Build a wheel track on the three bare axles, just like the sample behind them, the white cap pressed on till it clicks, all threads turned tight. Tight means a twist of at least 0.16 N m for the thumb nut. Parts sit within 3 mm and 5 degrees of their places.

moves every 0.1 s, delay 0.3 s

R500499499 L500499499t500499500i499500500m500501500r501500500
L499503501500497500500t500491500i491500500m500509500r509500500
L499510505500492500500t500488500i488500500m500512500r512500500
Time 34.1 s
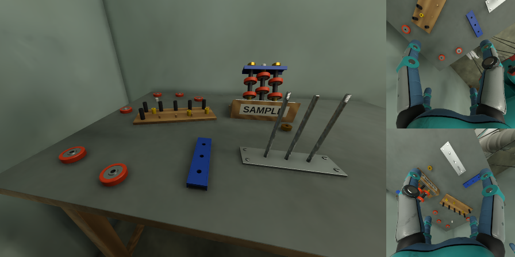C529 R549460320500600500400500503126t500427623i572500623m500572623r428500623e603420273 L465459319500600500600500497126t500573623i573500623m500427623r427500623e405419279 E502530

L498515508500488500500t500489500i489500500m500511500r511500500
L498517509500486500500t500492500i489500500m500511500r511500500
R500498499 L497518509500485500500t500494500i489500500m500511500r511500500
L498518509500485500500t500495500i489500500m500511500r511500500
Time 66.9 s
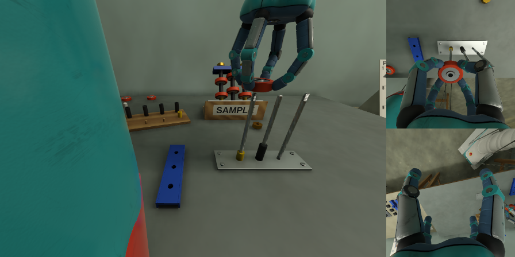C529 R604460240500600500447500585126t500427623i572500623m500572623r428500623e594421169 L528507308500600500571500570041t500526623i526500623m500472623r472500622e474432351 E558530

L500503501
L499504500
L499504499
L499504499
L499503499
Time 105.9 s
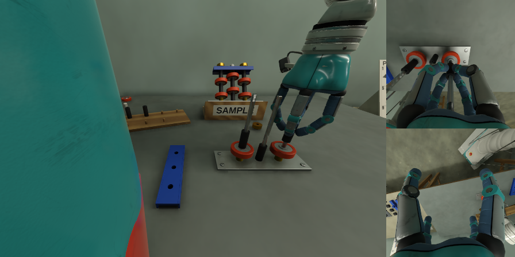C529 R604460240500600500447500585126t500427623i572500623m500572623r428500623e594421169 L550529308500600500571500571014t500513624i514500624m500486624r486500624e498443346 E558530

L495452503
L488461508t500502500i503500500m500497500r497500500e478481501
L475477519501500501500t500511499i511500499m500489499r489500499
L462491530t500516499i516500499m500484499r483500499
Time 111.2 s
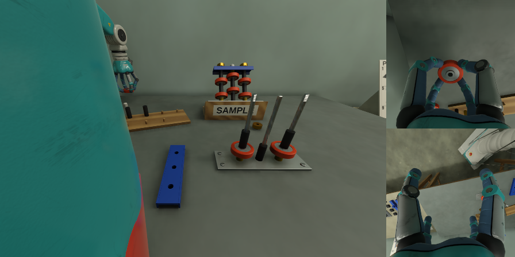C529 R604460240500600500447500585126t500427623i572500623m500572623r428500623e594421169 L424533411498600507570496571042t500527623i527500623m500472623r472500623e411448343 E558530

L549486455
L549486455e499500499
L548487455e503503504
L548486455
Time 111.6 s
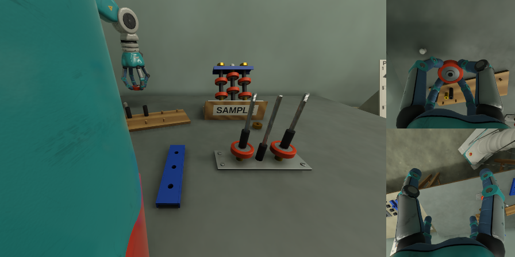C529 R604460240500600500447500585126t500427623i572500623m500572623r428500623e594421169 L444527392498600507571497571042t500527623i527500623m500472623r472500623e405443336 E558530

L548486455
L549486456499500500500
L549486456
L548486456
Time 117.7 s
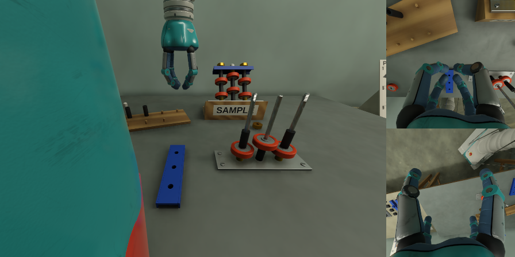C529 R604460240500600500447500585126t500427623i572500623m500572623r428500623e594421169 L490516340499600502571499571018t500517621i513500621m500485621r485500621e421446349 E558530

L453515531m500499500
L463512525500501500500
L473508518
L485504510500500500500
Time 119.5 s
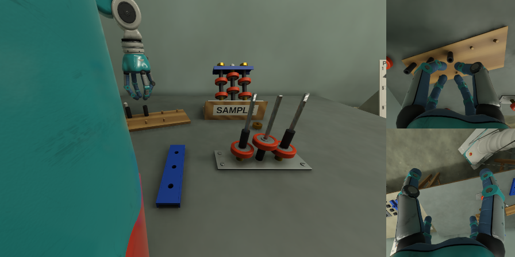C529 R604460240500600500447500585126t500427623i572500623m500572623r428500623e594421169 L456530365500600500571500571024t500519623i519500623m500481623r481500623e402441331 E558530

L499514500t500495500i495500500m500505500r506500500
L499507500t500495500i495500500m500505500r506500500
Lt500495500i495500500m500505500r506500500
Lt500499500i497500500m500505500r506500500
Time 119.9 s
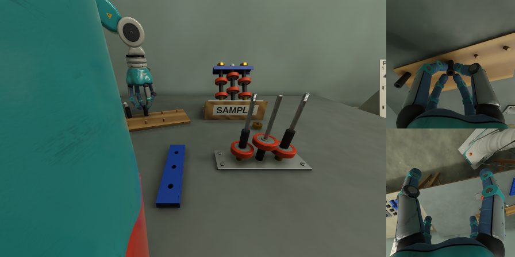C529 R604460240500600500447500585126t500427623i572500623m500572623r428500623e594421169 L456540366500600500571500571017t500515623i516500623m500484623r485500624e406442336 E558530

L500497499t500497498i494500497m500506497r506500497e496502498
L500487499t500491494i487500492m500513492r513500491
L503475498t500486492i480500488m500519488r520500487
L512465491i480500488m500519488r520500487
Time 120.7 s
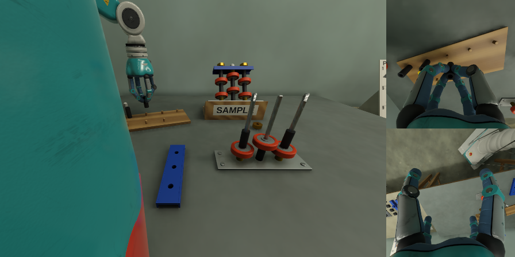C529 R604460240500600500447500585126t500427623i572500623m500572623r428500623e594421169 L460530364500600500571500571009t500511623i512500623m500489623r489500623e403442334 E558530

L548479466
L549481465
L549481465
L549481465
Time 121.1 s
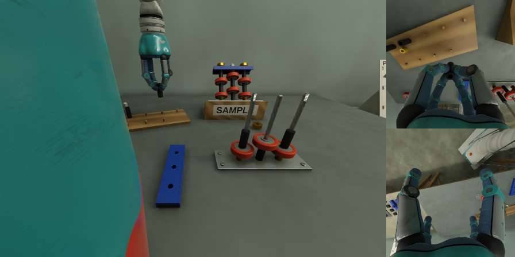C529 R604460240500600500447500585126t500427623i572500623m500572623r428500623e594421169 L475519352500600500571500571009t500511623i512500623m500489623r489500623e408443338 E558530

L550481465e560504527
L550482465e566498520
L549482465
L548482464
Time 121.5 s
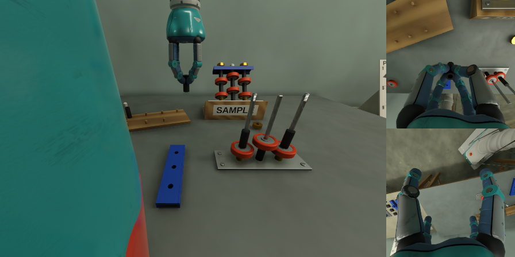C529 R604460240500600500447500585126t500427623i572500623m500572623r428500623e594421169 L499510335500600500571500571009t500511623i512500623m500489623r489500623e427446352 E558530

L548482464
L545486467
L540490471
L531496477
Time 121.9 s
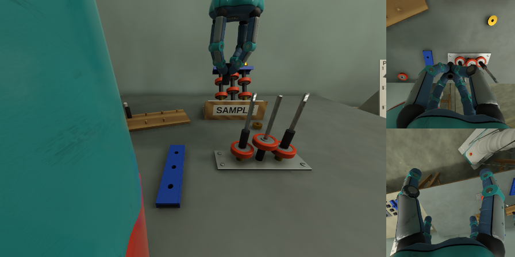C529 R604460240500600500447500585126t500427623i572500623m500572623r428500623e594421169 L521503320499600500571500571009t500511623i512500623m500489623r489500623e456445358 E558530

L522501483
L511505491
L504506496
L500504499
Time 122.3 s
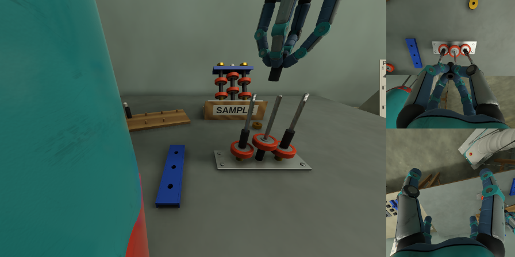C529 R604460240500600500447500585126t500427623i572500623m500572623r428500623e594421169 L537500309499600500571501571009t500511623i512500623m500489623r489500623e479445355 E558530

hold
hold
hold
hold
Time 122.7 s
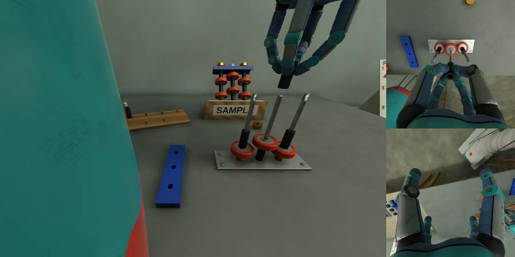C529 R604460240500600500447500585126t500427623i572500623m500572623r428500623e594421169 L539502307500600500571500571009t500511623i512500623m500489623r489500623e483446354 E558530

hold
L498498500
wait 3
L500499499
L500500499e501496498
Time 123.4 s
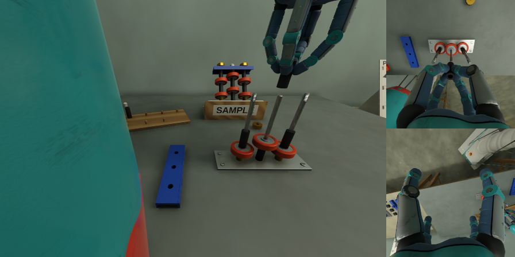C529 R604460240500600500447500585126t500427623i572500623m500572623r428500623e594421169 L539502308500600500571500571009t500511623i512500623m500489623r489500623e483446354 E558530

L501502499e501498499
L501503499
L500504499
L499505500i481501488r519501488
L499505500i481501488r519501488
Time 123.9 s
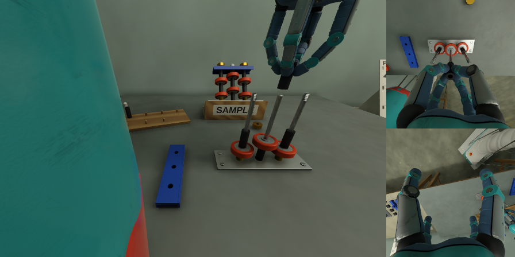C529 R604460240500600500447500585126t500427623i572500623m500572623r428500623e594421169 L539503307500600500571500571009t500511623i512500623m500489623r489500623e483445354 E558530

L499504499i481501488r519501488
L499504499i481501488r519501488
Li481501489m501518489r519501489
Li481501489m501518489r519501489
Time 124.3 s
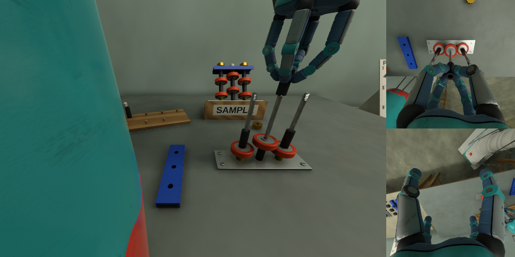C529 R604460240500600500447500585126t500427623i572500623m500572623r428500623e594421169 L539505307500600500571501571009t500511623i512500623m500489623r489500623e484446354 E558530

Li481501488r519501488
Li481501488r519501488
L499502500i481501488r519501488
L499517500i481502488r519502488
L499533500i481502488r519502488
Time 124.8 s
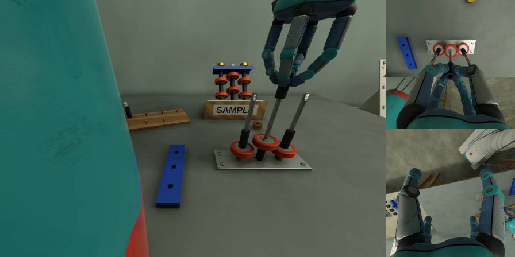C529 R604460240500600500447500585126t500427623i572500623m500572623r428500623e594421169 L539506307500600500571500571009t500511623i512500623m500489623r489500623e484447354 E558530

L499541500i481502488r519502488
L499540499t500491495i486501492m501513492r514501492
L499529499t500497499i496500498m500504498r504500498
L499516499t500501500i501500500m500499500r499500500
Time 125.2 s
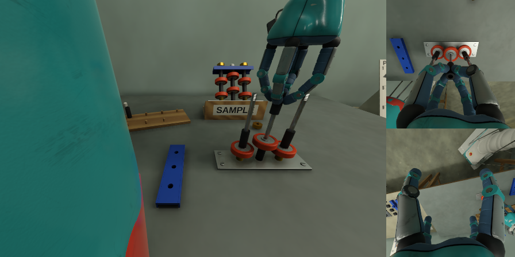C529 R604460240500600500447500585126t500427623i572500623m500572623r428500623e594421169 L539516308500600500571501571009t500511623i512500623m500489623r489500623e485451355 E558530

L499507499t500502500i502500500m500498500r498500500
L500500499t500503500i503500500m500497500r497500500
L499490500t500504500i504500500m500496500r495500500
L499479500t500505500i505500500m500495500r494500500
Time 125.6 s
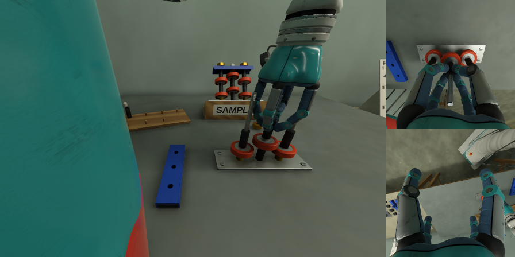C529 R604460240500600500447500585126t500427623i572500623m500572623r428500623e594421169 L539527307500600500571501571012t500513623i514500623m500487623r487500624e487458355 E558530

L499468500i503500500
L500460499i502500500e496478497
L500454499e495475496
L499453500e493475496
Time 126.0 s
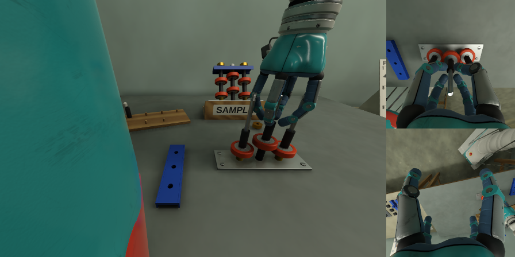C529 R604460240500600500447500585126t500427623i572500623m500572623r428500623e594421169 L539522308500600500571500571021t500518623i518500623m500483623r483500623e486457355 E558530

L499458500
L500467500
L500482499
hold
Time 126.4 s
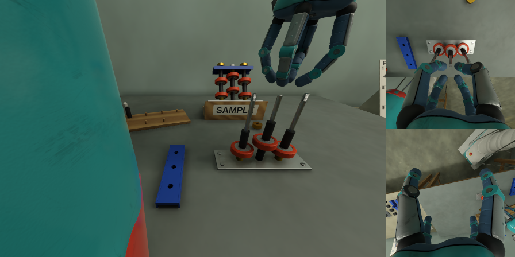C529 R604460240500600500447500585126t500427623i572500623m500572623r428500623e594421169 L539503308500600500571500571024t500519623i519500623m500481623r481500623e484447354 E558530

hold
L499499500
hold
hold
B500500504
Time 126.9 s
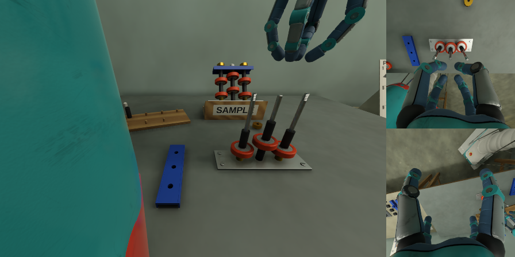C529 R604460240500600500447500585126t500427623i572500623m500572623r428500623e594421169 L539497308500600500571500571024t500519623i519500623m500481623r481500623e483443353 E558530

B500500512
B500500521
B500500530
R498498500 B500501537
R499499501 L499499500 B500503543
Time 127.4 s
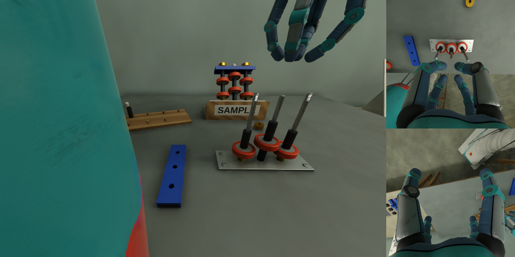C529 R604460240500600500447500585126t500427623i572500623m500572623r428500623e593421168 L539497308500600500571501571024t500519623i519500623m500481623r481500623e483443353 E558530

B500504549
B500505556
L499498500 B500507561
B501509566
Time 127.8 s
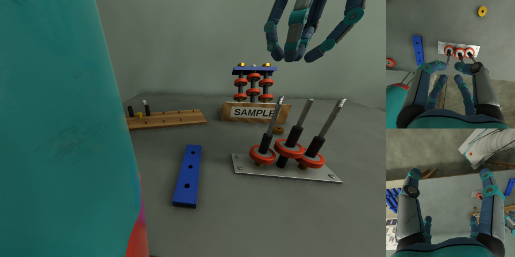C529 R604460240500600500447500585126t500427623i572500623m500572623r428500623e594421170 L539497308500600500571500571024t500519623i519500623m500481623r481500623e483443353 E558530

R500499501 B501511570
L500500501 B500513572
B500516573
B500518578
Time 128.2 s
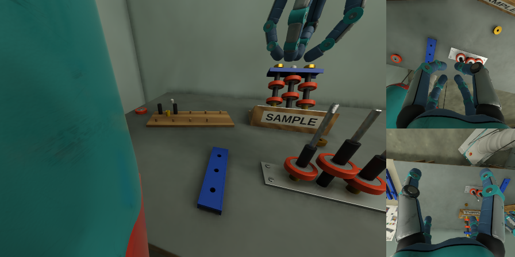C529 R604460240500600500447500585126t500427623i572500623m500572623r428500623e593421167 L539497308500600500571500571024t500519623i519500623m500481623r481500623e486443354 E558530

B500521577
R500499501 L500499501 B500524577
B500526577
B499530572
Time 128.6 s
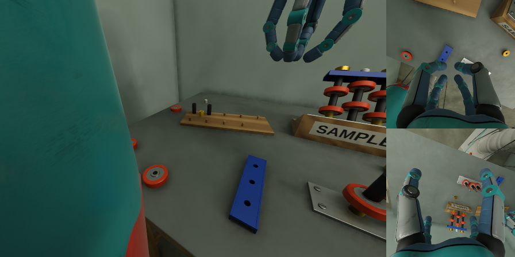C529 R604460240500600500447500585126t500427623i572500623m500572623r428500623e594421170 L539497308500600500571500571024t500519623i519500623m500481623r481500623e483443354 E558530

B499532569
B499535570
B499538561
B498541553
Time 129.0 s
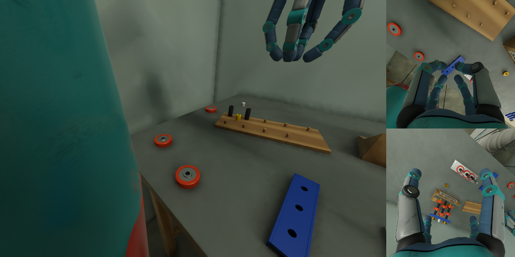C529 R604460240500600500447500585126t500427623i572500623m500572623r428500623e592421167 L539497308500600500571500571024t500519623i519500623m500481623r481500623e486443354 E558530

B498544549
B497547545
B497549541
B498550546
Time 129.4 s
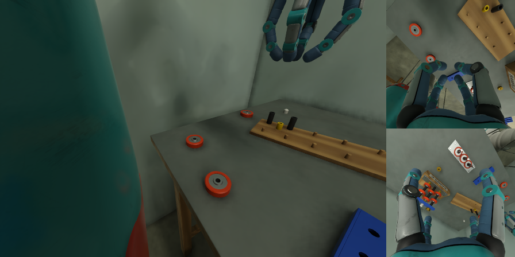C529 R604460240500600500447500585126t500427623i572500623m500572623r428500623e593421168 L539497308500600500571500571024t500519623i519500623m500481623r481500623e485443354 E558530

B499551553
B501554538
B502555531
B504556533
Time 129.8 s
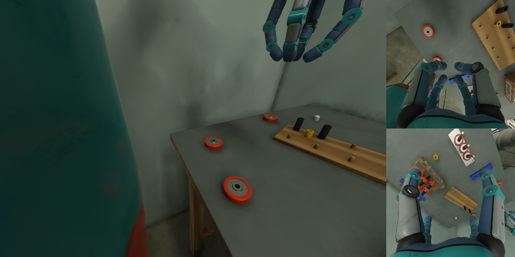C529 R604460240500600501447500585126t500427623i572500623m500572623r428500623e593421168 L539497308500600500571500571024t500519623i519500623m500481623r481500623e485443354 E558530

B506557519
L501500503500500500500 B506559493
R503500498 B498559488
B481557518
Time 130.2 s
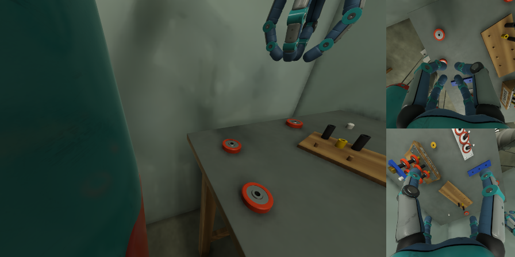C529 R603460240500600500447500585126t500427623i572500623m500572623r428500623e594421168 L539497308500600500571500571024t500519623i519500623m500481623r481500623e485443354 E558530

L493496497 B465552563
R490495503 L491498502 B458551572
L498499501 B458552572
B465553568
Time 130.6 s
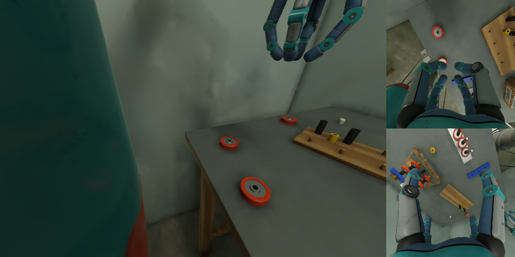C529 R604460240499600500447499585126t500427623i572500623m500572623r428500623e594421169 L539497308499600500571501571024t500519623i519500623m500481623r481500623e485443355 E558530

B479553558
B494554543
L503500501
R501501502
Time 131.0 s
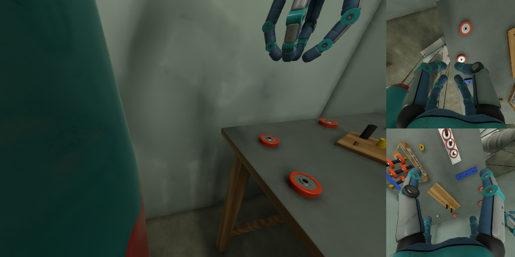C529 R604460240500600500447500585126t500427623i572500623m500572623r428500623e594421170 L539497308500600500571500571024t500519623i519500623m500481623r481500623e482443354 E558530

R500499499 L501500499
hold
R498497495 L499497496
R497498501
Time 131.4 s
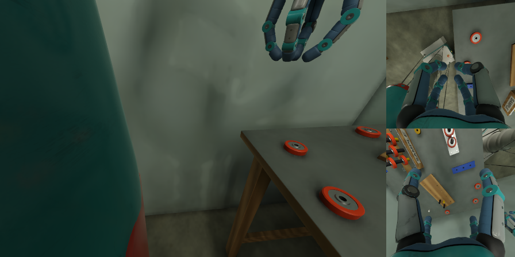C529 R603460241500600500447500585126t500427623i572500623m500572623r428500623e594420170 L539497308500600499571500571024t500519623i519500623m500481623r481500623e480443352 E558530

hold
hold
hold
B500500499 E496500
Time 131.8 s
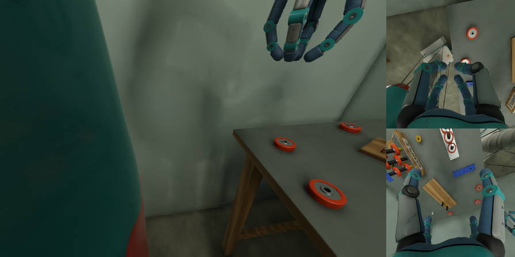C529 R603460240500600500447500585126t500427623i572500623m500572623r428500623e594421168 L539497308500600500571500571024t500519623i519500623m500481623r481500623e484443353 E558530

E480500
E453500
R500497496 L501499498500501500500 E420500
R502500496500501500500 L504499498 E389500
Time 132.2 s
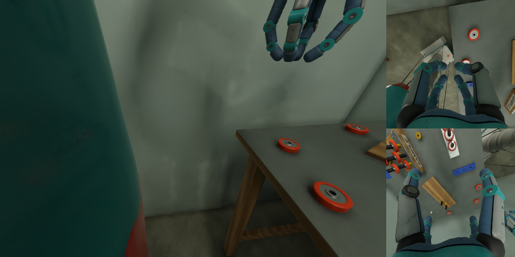C529 R603460241500600500446500584126t500427623i572500623m500572623r428500623e594421169 L538497308500600500570500571024t500519623i519500623m500481623r481500623e484443353 E558530

R499499498 L500498499 E365500
R496498500 L496498499 E351500
R497498501500499500500 E348500
R499499502 L499499500500499500500 E356500
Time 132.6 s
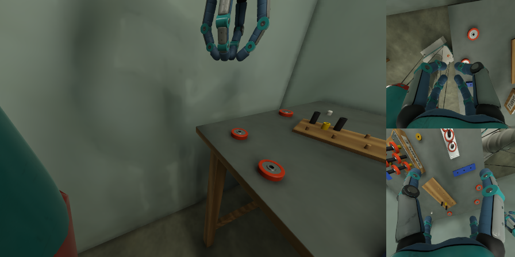C529 R597460267500600500426500567126t500427623i572500623m500572623r428500623e607421197 L516497315500600500549500587024t500519623i519500623m500481623r481500623e449443343 E542530

E375500
E402500
E437500
L500499499
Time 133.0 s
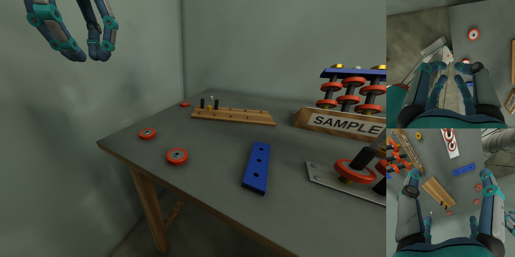C529 R554460317500600500400500509126t500427623i572500623m500572623r428500623e605421267 L462497307500600500487500599024t500519623i519500623m500481623r481500623e391443290 E505530

hold
hold
hold
hold
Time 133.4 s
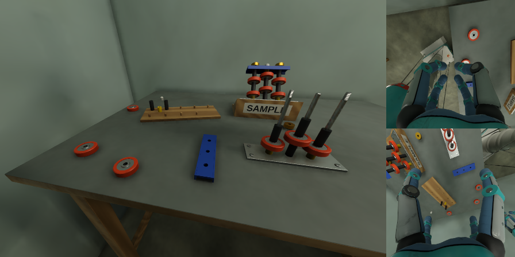C529 R521460330500600500403500474126t500427623i572500623m500572623r428500623e586421300 L437497289500600500453500588024t500519623i519500623m500481623r481500623e377443248 E485530

hold
R494507496500504500500t500502500i499500500m500499500r501500500 L491499496t500502500i502500500m500498500r499500500
R487517493500508500500t500510500i490500500m500490500r510500500 L480499493t500510500i510500500m500490500r490500500
R481525489500512500500t500512500i488500500m500488500r512500500 L471499491t500516500i516500500m500483500r484500500
